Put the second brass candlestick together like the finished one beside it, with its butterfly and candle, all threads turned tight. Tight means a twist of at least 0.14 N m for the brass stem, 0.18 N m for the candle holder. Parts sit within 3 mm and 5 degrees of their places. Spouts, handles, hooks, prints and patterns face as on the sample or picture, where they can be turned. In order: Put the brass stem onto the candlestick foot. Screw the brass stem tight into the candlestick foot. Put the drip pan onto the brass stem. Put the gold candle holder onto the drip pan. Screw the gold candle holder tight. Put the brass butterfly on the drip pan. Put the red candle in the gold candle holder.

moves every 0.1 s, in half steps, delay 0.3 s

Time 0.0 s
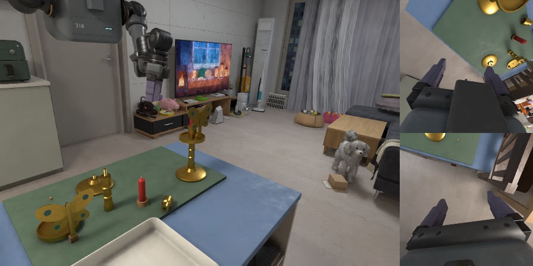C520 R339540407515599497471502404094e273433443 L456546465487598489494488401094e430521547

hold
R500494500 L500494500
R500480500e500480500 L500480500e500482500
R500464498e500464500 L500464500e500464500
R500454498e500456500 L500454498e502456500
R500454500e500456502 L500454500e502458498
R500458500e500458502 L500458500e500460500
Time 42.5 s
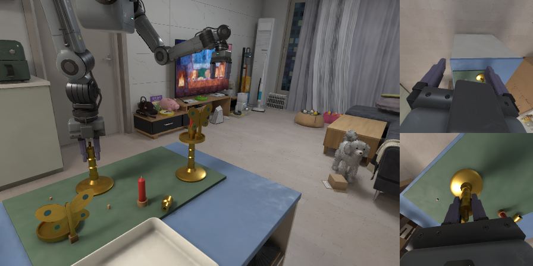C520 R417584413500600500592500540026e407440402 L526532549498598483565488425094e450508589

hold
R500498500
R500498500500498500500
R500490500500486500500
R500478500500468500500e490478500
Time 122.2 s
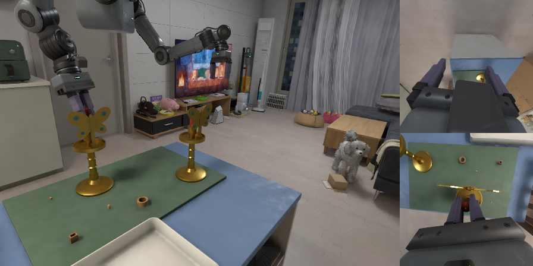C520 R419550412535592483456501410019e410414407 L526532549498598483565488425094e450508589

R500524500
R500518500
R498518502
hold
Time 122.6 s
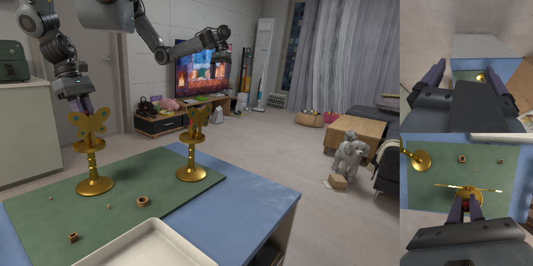C520 R419553412535592483456501410019e410417406 L526532549498598483565488425094e450508589

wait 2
R498520502
R498522502
R498524502
R498524502
R498524502
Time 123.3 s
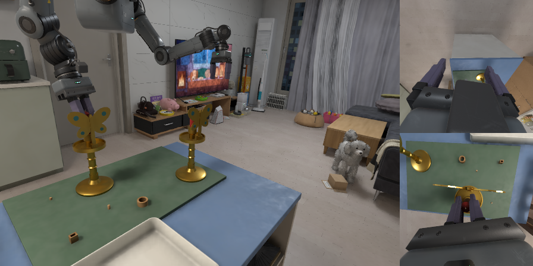C520 R419554412535592483456501410019e410418406 L526532548498598483565488425094e450508589

hold
hold
hold
R498522502500500502521
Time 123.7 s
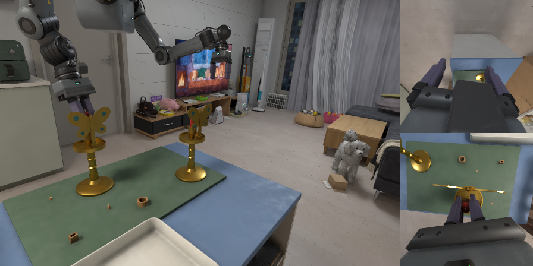C520 R419554412535592483456501410019e410419406 L526532548498598483565488425094e450508589

hold
hold
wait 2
R500496498
hold
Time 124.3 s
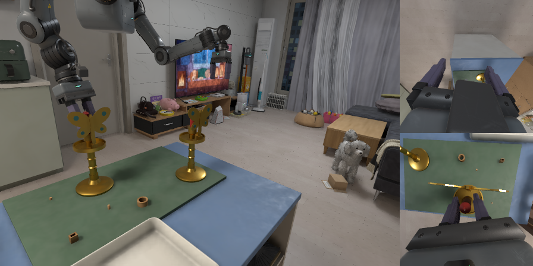C520 R419557412535592483456500410039e410420405 L526532549498598483565488425094e450508589

hold
R498494500
R496484501
R493476503
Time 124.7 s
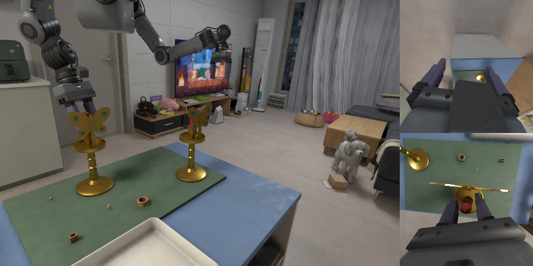C520 R419557412535592483456500410040e410421405 L526532549498598483565488425094e450508589

R491468505
R489458504
R487450506
R482442509
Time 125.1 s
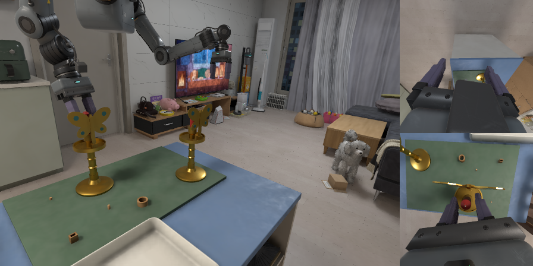C520 R418552413535592483456500410040e410416407 L526532549498598483565488425094e450508589

R478432513
R476432512
R480444509
R487464506
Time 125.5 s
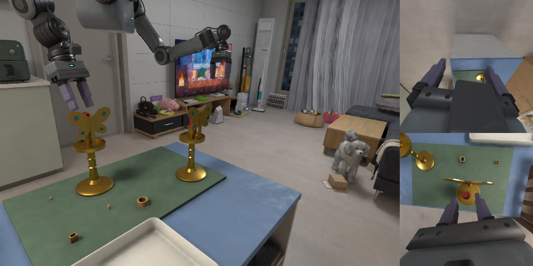C520 R414540414535592483456500410040e412408410 L526532549498598483565488425094e450508589

R491484503
R498496502
hold
hold
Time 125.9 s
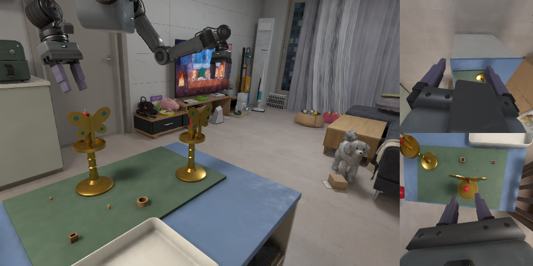C520 R410529416535592483456500410040e414397416 L526532549498598483565488425094e450508589

hold
hold
hold
hold
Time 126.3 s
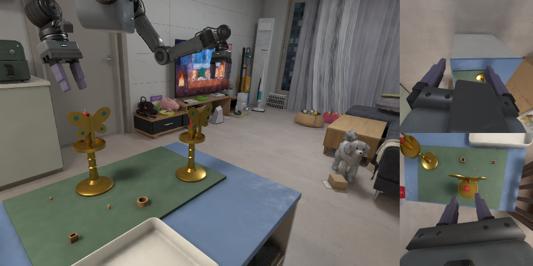C520 R410529416535592483456500410040e414397416 L526532549498598483565488425094e450508589

hold
hold
hold
hold
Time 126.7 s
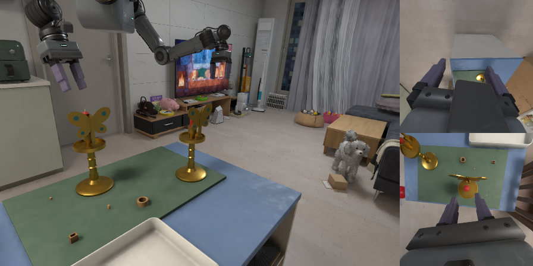C520 R410529416535592483456500410040e414397416 L526532549498598483565488425094e450508589

done
